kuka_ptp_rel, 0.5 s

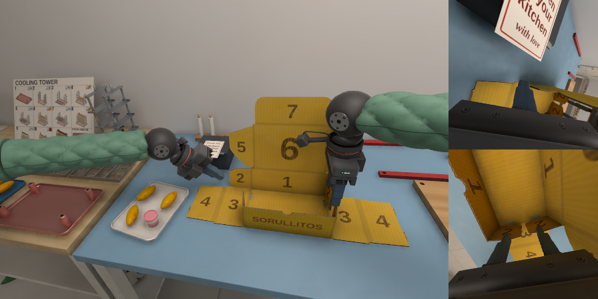R joints 91 48 -102 104 87 -79 -38, 776 -233 888, 2 0 -100, 100 8 2, 53. L joints 72 46 -87 103 78 -38 73, 827 82 845, 35 -61 -71, 14 -72 68, 0. Torso joints 644. Camera 304 -143 1310, 78 30 -55, 30 -95 -9

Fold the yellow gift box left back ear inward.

R: PTP_REL {A1 -0.01, A2 0.02, A3 -0.01, A4 0.05, A5 -0.04, A6 0.02, A7 0.04}
R: GRIP(55.5)
L: PTP_REL {A1 0.27, A2 -1.29, A3 -2.96, A4 3.59, A5 -12.52, A6 5.14, A7 -3.64}
